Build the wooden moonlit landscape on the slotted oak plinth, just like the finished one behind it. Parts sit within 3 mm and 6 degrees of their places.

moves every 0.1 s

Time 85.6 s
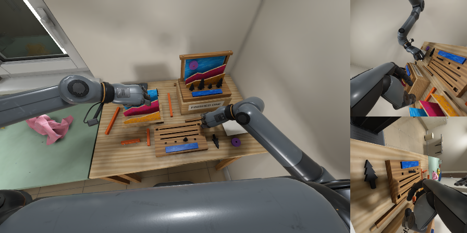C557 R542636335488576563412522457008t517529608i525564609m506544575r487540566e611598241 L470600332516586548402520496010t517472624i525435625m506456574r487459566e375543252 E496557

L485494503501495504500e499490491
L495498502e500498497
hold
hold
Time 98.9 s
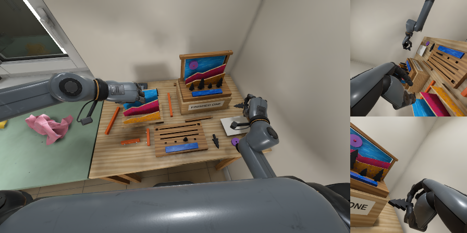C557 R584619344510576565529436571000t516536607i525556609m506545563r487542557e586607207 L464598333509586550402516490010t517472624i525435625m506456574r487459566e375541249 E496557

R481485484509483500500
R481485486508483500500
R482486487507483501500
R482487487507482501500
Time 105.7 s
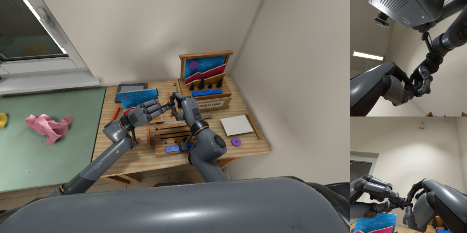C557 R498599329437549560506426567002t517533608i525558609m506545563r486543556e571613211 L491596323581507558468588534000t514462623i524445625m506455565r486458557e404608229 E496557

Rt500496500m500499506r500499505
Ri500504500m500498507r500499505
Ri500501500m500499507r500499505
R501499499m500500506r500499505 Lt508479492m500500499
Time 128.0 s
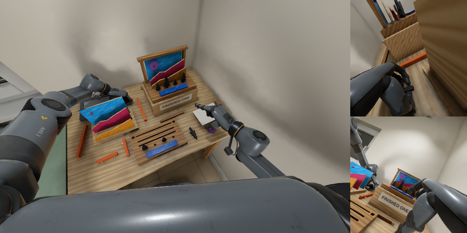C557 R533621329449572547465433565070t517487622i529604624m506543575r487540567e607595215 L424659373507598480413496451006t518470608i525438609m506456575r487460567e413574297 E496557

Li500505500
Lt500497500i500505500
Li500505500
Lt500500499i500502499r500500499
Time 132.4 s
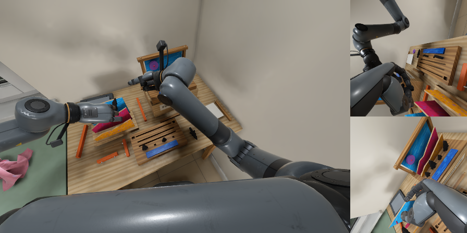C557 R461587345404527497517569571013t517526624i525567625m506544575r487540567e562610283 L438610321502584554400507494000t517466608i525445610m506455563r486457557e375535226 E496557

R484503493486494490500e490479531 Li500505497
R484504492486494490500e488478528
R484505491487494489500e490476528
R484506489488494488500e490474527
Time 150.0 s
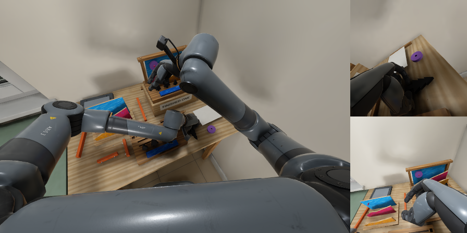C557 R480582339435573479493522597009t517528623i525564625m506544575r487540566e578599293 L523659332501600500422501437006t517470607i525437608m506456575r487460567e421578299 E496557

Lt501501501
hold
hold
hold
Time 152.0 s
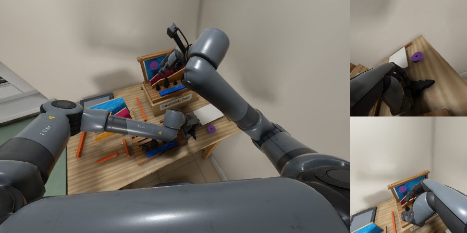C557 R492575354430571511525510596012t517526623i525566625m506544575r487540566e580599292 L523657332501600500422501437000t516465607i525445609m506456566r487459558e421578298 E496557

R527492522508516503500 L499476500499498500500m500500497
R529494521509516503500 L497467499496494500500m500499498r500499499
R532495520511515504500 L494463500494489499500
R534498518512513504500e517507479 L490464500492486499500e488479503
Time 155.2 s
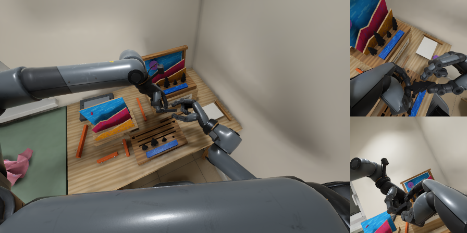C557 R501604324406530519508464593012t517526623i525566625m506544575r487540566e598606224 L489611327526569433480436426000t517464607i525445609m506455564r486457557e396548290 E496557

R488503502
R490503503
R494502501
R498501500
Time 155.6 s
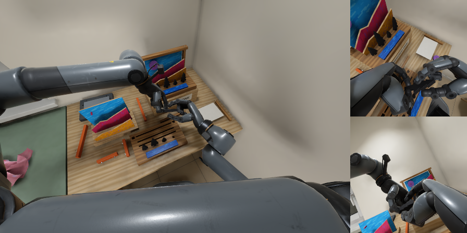C557 R497605325407530520508465593012t517526623i525566625m506544575r487540566e593609222 L489611327526569433480436426000t518465607i525445609m506455564r486457557e395548290 E496557

hold
hold
Rt500503500i500498500
Rt500505500i500496500
Rt500505500
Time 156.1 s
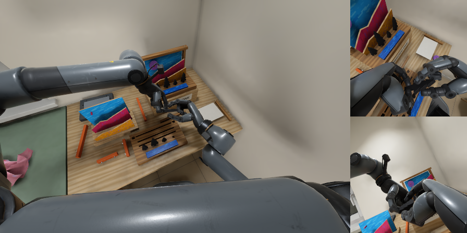C557 R497605325407530520508465593011t517527623i525566625m506544575r487540566e593609223 L489611327526569433480436426000t518465607i525445609m506455564r486457557e395548290 E496557

Rt500504500i500496500
Rt500504500i500496500
Rt500504500i500496500
Rt500504500i500496500
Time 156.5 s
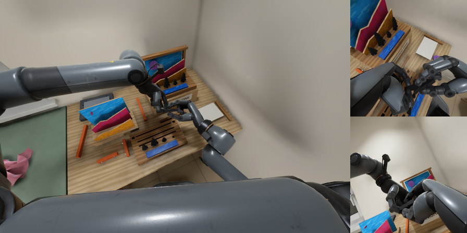C557 R497605325407530520508465593002t517533624i525560625m506544575r487540566e593609223 L489611327526569433480436426000t518465607i525445609m506455564r486457557e395548290 E496557

Rt500504500i500496500
Rt500501500i500496500
Rt501503499i500497499
Rt501512496i499489495m500500498r500500498
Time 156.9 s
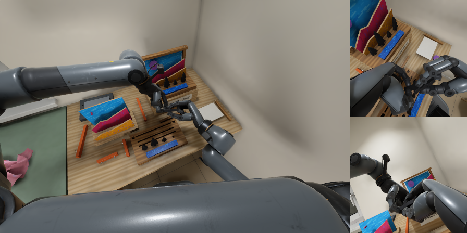C557 R497605325407530520508465593000t517535624i524557625m506544575r487540566e593609223 L489611327526569433480436426000t518465607i525445609m506455564r486457557e395548290 E496557

Rt503520492i499482491m500500497r500500497
Rt503522492i499481491
Rt504521492m500500497r500500497
Rm500500497r500500497
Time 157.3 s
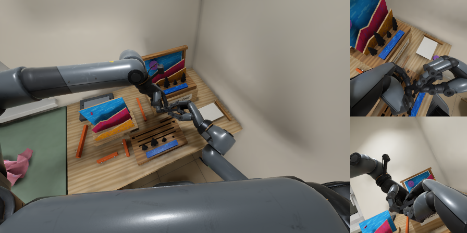C557 R497605325407530520508465593000t515537623i524556624m506544572r487540563e593609223 L489611327526569433480436426000t518465607i525445609m506455564r486457557e395548290 E496557

Rm500500497
Rm500500497r500500497
Lt501494498i499507496
Rm500500497r500501497 Lt501498500i500502499
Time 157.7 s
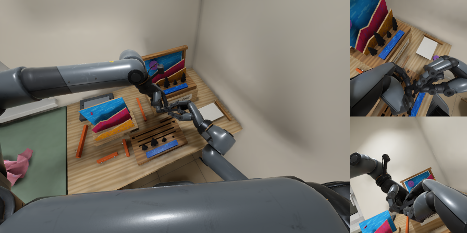C557 R497605325407530520508465593000t515537623i524556624m506544568r487540560e593609223 L489611327526569433480436426000t518465607i525445609m506455564r486457557e395548290 E496557

Lt500501500i500499500
Rm500500497r500501498 Lt500501500i500499500
Lt500502500i500498500
Lt500502500i500498500
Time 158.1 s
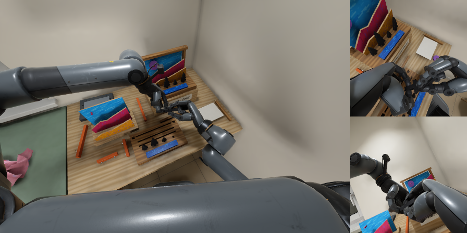C557 R497605325407530520508465593000t514538623i524556624m506544565r487542557e593609223 L489611327526569433480436426001t518467608i525443609m506455564r486457557e395548290 E496557

Rt506520492i498481491m500501499r500501499 Lt500506501i501493500m500500502r500501502
Lt500504500m500501505r500501505
Lm500502507r500503507
L500500500i500499500m500501507r500502507
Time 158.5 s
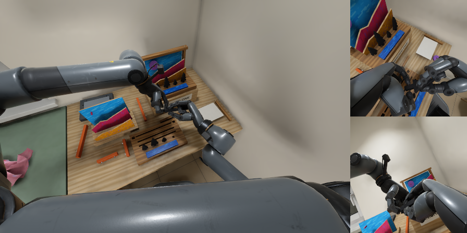C557 R497605325407530520508465593000t514538623i524556624m506545564r486543556e593609223 L489611327526569433480436426009t518471608i525436609m506456568r487459561e395548290 E496557

L500499501m500500506
L498494507r500500503
L497489514
L496488519504500497500m500500501
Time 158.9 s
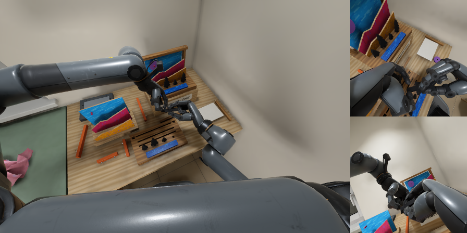C557 R497605325407530520508465593000t514538623i524556624m506545564r486543556e593609223 L488609330526569433480436426009t518471608i525436609m506456574r487460566e396548291 E496557

R500499501500500499500t507520492 L495491520508499494500
R499494504498501497500 L492504513511497492500
R498489508496503495500e507501518 L490517506513496491500
R497491513494504492500e508501526 L489527498514496492500
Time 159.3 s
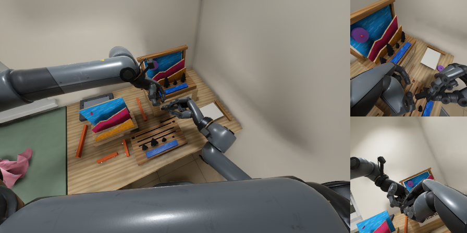C557 R497603327408534521509467594000t515538623i524556624m506545564r486543556e595609227 L486610337536575445477450417009t518471608i525436609m506456575r487460566e391549285 E496557

R497496516493505490500e507501532 L488530494514496493500
R497503516491505488500e506500535 L486532489515495493500
R497507514490505487500t508520492e505500537 L484532485515495494500
R497511510490504486500e503499536 L483531481515496496500
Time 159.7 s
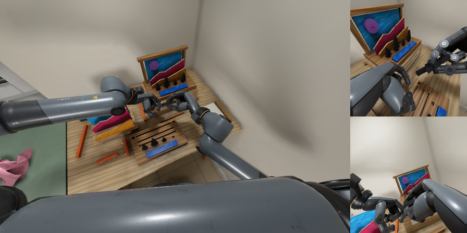C557 R496604334417552522511478597000t515538623i524556624m506545564r486543556e597610241 L480624333547581465479472406009t518471608i525436609m506456575r487460566e382555272 E496557

R497514508489503486500e501498534 L483530479514496497500
R497516505489502486500 L486527480513497498500
R498517502489501486500 L489523483511498499500
R499518500489500486500 L492519489508499500500
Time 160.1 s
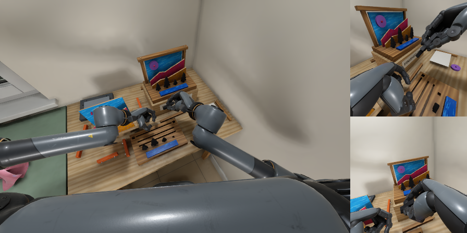C557 R496612336431571515512491599000t516538623i524556624m506545564r486543556e597609255 L474636326551585484483491402009t518471608i525436609m506456575r487460566e378564256 E496557

R498518498489499486500 L495514493505499501500
R498517496489498486500 L499507497
R499517493489498486500
R500516491489497486500 L500500501
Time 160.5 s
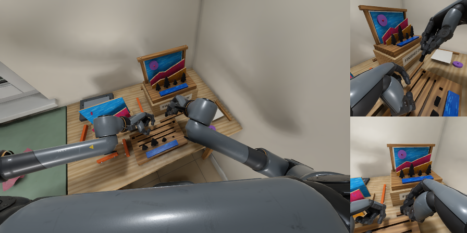C557 R496620334447585501510505599000t516538623i524556624m506545564r486543556e594608266 L473640324550586488484495401009t518471608i525436609m506456575r487460566e378568252 E496557

R500516490489496486500
R501515489489496486500
R501515487489495487500
R502516487490495487500
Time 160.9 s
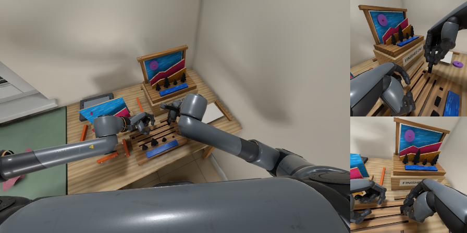C557 R497628328466593483506520598000t516538623i524556624m506545564r486543556e589607274 L472640324550586488484495401009t518471608i525436609m506456575r487460566e378568252 E496557

R502515486490495487500
R502514487491495489500
R503514490492495490500
R502513492494496493500
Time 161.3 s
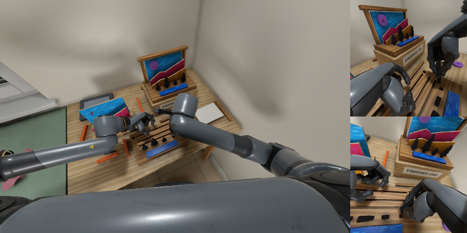C557 R499634323485594469504532595000t516538623i524556624m506545564r486543556e586606278 L472640324550586488484495401009t518471608i525436609m506456575r487460566e378568252 E496557

R501509495497498496500e499498505
R501505498499499498500
hold
hold
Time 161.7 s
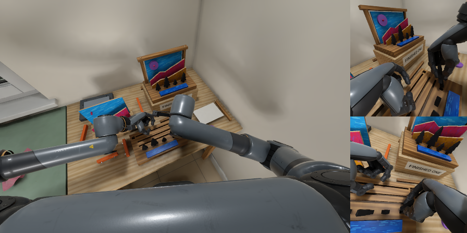C557 R499637321489593466503535594000t516538623i524556624m506545564r486543556e585606280 L472639324550586488484495401009t518471608i525436609m506456575r487460566e378568252 E496557

hold
R499500499501501497500t508520492
R498500498502502494500
R497500497502502492500
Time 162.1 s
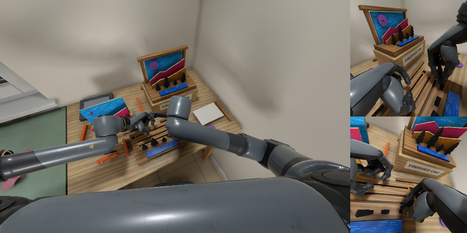C557 R499637321494595468507533594000t517537623i524556624m506545564r486543556e584606281 L472639324550586488484495401009t518471608i525436609m506456575r487460566e378568252 E496557

R497501497502502491500
R497501498502502493500
R498500499502501495500
hold
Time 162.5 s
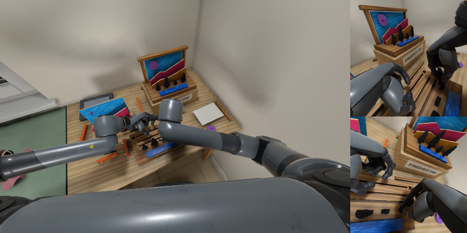C557 R498637320503596471512529595000t517537623i524556624m506545564r486543556e579606284 L472639324550586488484495401009t518471608i525436609m506456575r487460566e378568252 E496557

R500500500
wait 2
R500501500
R500504500500499500500
R501505500500498500500
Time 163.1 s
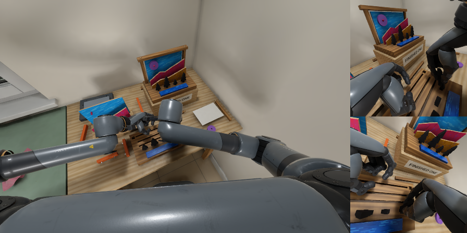C557 R498638320503596471512529595000t517537623i524556624m506545564r486543556e579606284 L472639324550586488484495401009t518471608i525436609m506456575r487460566e378568252 E496557

R501505500500498500500
R500505500
R499505500
hold
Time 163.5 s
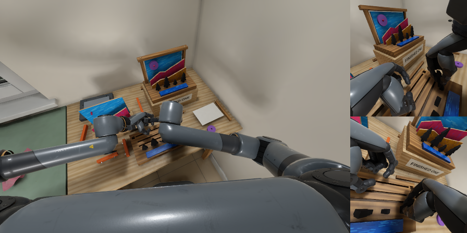C557 R498640320503596471510529595000t517537623i524556624m506545564r486543556e579606284 L472639324550586488484495401009t518471608i525436609m506456575r487460566e378568252 E496557

hold
R500500502501500501500
R500501502503500502500
R501501499506500503500
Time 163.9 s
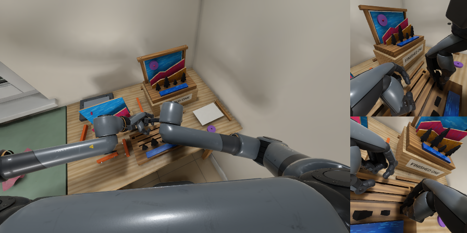C557 R498641321502596473509527596000t517537623i524556624m506545564r486543556e580606283 L472639324550586488484495401009t518471608i525436609m506456575r487460566e378568252 E496557

R502500496508500503500
R502500496508500504500
R502500496508500504500
R502501496508500503500
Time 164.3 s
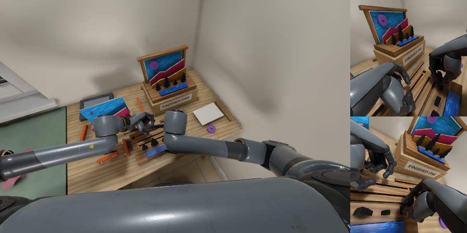C557 R498641320497598483508518598000t517537623i524556624m506545564r486543556e585606280 L472639324550586488484495401009t518471608i525436609m506456575r487460566e378568252 E496557

R502502495508500503500
R502503495507500503500
R502503496506500503500
R500500502497500499500
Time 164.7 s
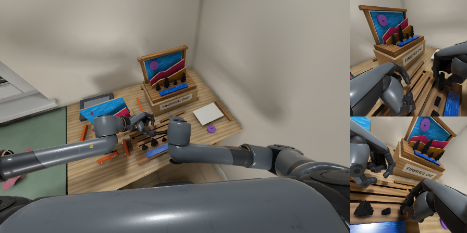C557 R499640318492600495507505600000t517537623i524556624m506545564r486543556e589606276 L472639324550586488484495401009t518471608i525436609m506456575r487460566e378568252 E496557

hold
hold
hold
hold
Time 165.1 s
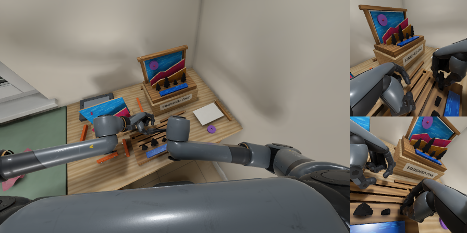C557 R499640319494599490507510599000t517537623i524556624m506545564r486543556e587606277 L473640324550586488484495401009t518471608i525436609m506456575r487460566e378568252 E496557

hold
R500499500
R500497500
R500495500
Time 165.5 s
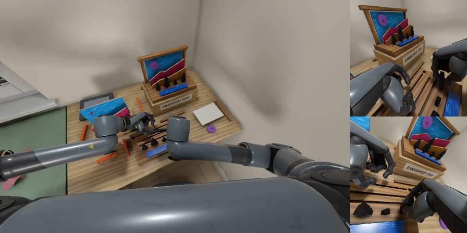C557 R499640319494599490507510599000t517537623i524556624m506545564r486543556e587606277 L472639324550586488484495401009t518471608i525436609m506456575r487460566e378568252 E496557

R499494500
R499494500
Rt505520492
hold
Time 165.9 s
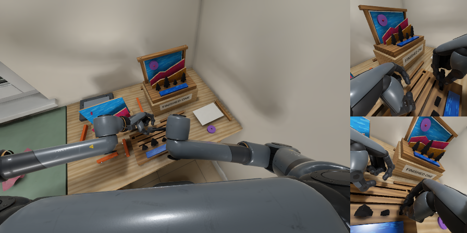C557 R498638319494599490507510599000t517537623i524556624m506545564r486543556e587606278 L472639324550586488484495401009t518471608i525436609m506456575r487460566e378568252 E496557

hold
R500500501498498499500
R500500502494496497500
R499499503491495497500
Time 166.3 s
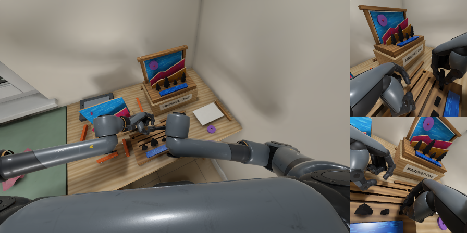C557 R499638319496599486505514599000t517537623i524556624m506545564r486543556e586605279 L472639324550586488484495401009t518471608i525436609m506456575r487460566e378568252 E496557

R498499504491494497500
R499499503492495497500
R500499502494497498500
hold
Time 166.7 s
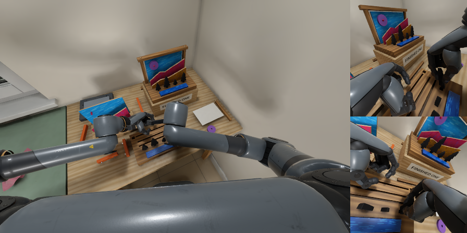C557 R498637320502597474499526597000t517537623i524556624m506545564r486543556e583605283 L472639324550586488484495401009t518471608i525436609m506456575r487460566e378568252 E496557

R500500500
hold
hold
R500501500
R500504500
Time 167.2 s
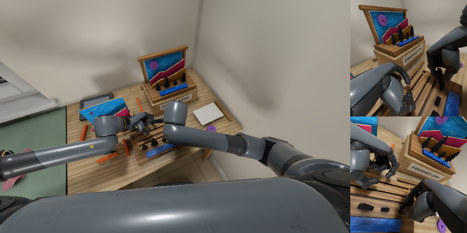C557 R498638320502597474499526597000t517537623i524556624m506545564r486543556e583605283 L472639324550586488484495401009t518471608i525436609m506456575r487460566e378568252 E496557

R500506500
R500506500
R500505500
R500503500
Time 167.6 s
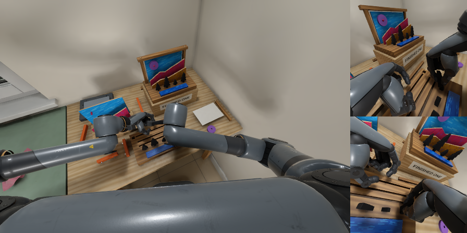C557 R498640320502597474499526597000t517537623i524556624m506545564r486543556e583605282 L472639324550586488484495401009t518471608i525436609m506456575r487460566e378568252 E496557

hold
R500501501
R499501502501500501500
R499501501504500502500
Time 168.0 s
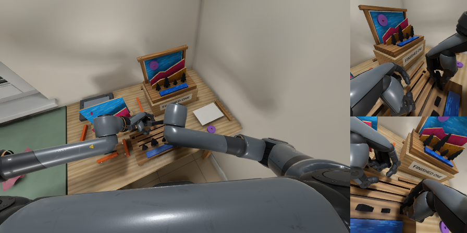C557 R498641321501597475498525597000t517537623i524556624m506545564r486543556e584605282 L472639324550586488484495401009t518471608i525436609m506456575r487460566e378568252 E496557

R501500498506500503500
R502500497508500504500e512497494
R502501496509500504500
R502501496508500504500
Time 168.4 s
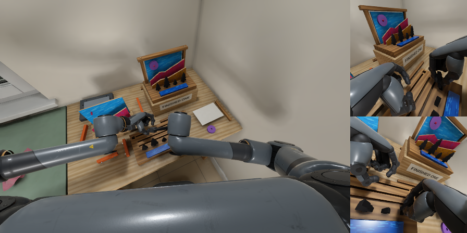C557 R498641320496599487497513599000t517537623i524556624m506545564r486543556e588604279 L472640324550586488484495401009t518471608i525436609m506456575r487460566e378568252 E496557

R502501496507500504500
R502501496507500503500
R502502496508500503500
R501502496507500503500
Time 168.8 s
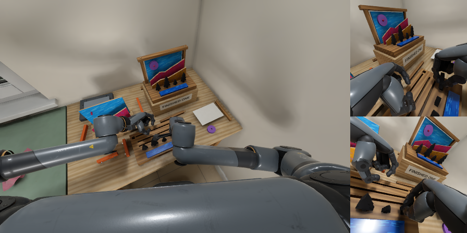C557 R499641318490600498497502600000t517537623i524556624m506545564r486543556e592604275 L472640324550586488484495401009t518471608i525436609m506456575r487460566e378568252 E496557

R502502496506500503500
R502503497505500503500
R501503497505500503500
R501503498504500502500
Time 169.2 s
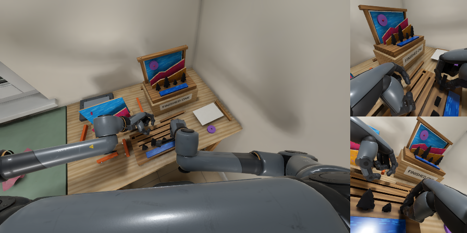C557 R499642317486599505497494600000t517538623i524556624m506545564r486543556e595604271 L472640324550586488484495401009t518471608i525436609m506456575r487460566e378568252 E496557

R501504498
R500504499
R500503500
R500502500
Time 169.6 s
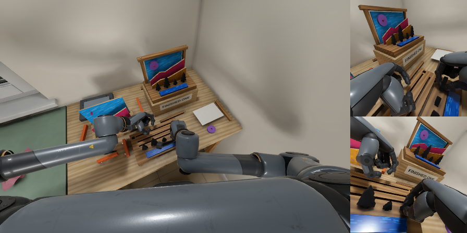C557 R500644317486599506496493600000t517538623i524556624m506545564r486543556e596604270 L472640324550586488484495401009t518471608i525436609m506456575r487460566e378568252 E496557

hold
hold
Rt503514495i499485494
Rt501504499i500496499
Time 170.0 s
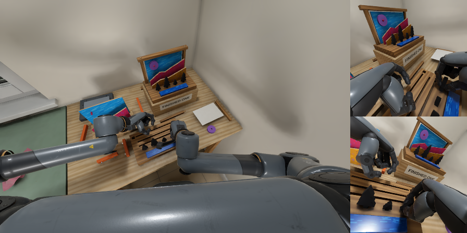C557 R500644317486599506496493600000t517537623i524556624m506545564r486543556e596604270 L472640324550586488484495401009t518471608i525436609m506456575r487460566e378568252 E496557

Rt500499500i500501500
Rt500499500i500501500
R500501500t501498500i500502500
Rt501498500i500502500
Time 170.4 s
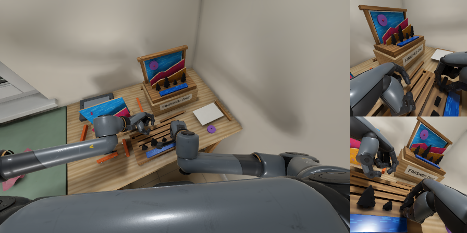C557 R500644317486599506496493600001t517535623i525559625m506545564r486543556e596604270 L472640324550586488484495401009t518471608i525436609m506456575r487460566e378568252 E496557

Rt501493500i501506500m500499502r500499502
Rm500500506r500499505
Rt500495500m500500506r500498507
Ri500501500m500500506r500498506
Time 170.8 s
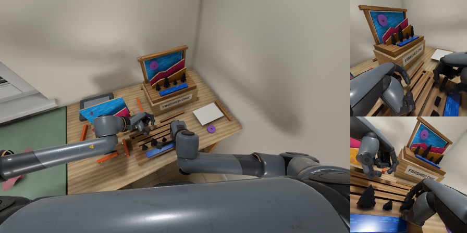C557 R500644317486599506496493600009t517529623i525565625m506545569r487541562e596604270 L472640324550586488484495401009t518471608i525436609m506456575r487460566e378568252 E496557

R499498500m500500505r500499505 L500498500
R494492497m500499504 L499489500502501500500
R489484496499500500500m500500503r500500502 L496479499505503499500
R484477499496500499500e482504515 L490471497508504499500
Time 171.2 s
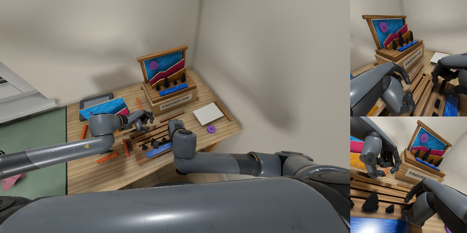C557 R497640316486599506497494600009t517528623i525564625m506544574r487540566e593606271 L472635324550586490482499402009t518471608i525436609m506456575r487460566e376564251 E496557

R482474503492500499500m500500501r500500501e476504521 L484467496511505499500
R482480511487500499500 L478468496515504499500
R483487516484500499500 L474473495516502500500
R485492517485501500500 L476481493515501502500e498491461
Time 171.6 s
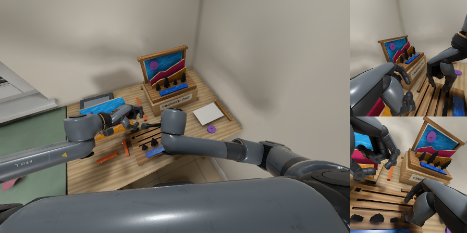C557 R489631320487598485497515599009t517528623i525564625m506544575r487540567e582607280 L461620322550586508477522405009t518471608i525436609m506456575r487460566e373554237 E496557

R487494516486502500500 L478487493514499503500e501501462
R488496515485502500500 L477491494513497504500
R487498515484502501500 L474494494514495506500
R488501512485503501500 L474497495513493509500
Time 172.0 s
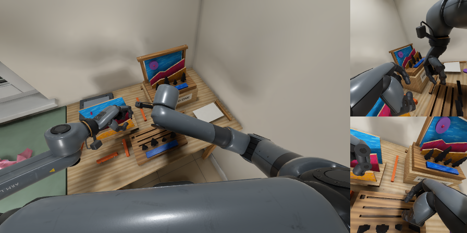C557 R483630326486592463500537593009t517528623i525564625m506544575r487540567e571607286 L450616320541587528479539410009t518471608i525436609m506456575r487460566e375557220 E496557

R490505507487503501500 L475500495512491511500
R494509504491502501500 L478503495510491512500
R497511502494501500500 L480507496508491513500
R499508500497501500500 L483511497507491513500e508511486
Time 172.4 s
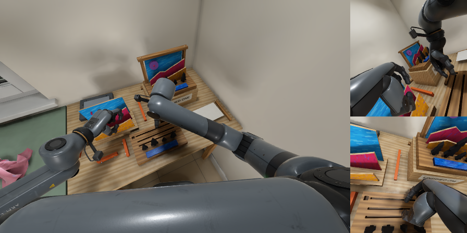C557 R480633327485586452502549587009t517528623i525564625m506544575r487540567e565607288 L441617319523587543482547414009t518471608i525436609m506456575r487460566e380563206 E496557

R500504500 L485515497505491514500e505510493
L488519497504492514500e505514496
R500500500 L492521498502493512500e506518499
L496520499501495509500e505517501
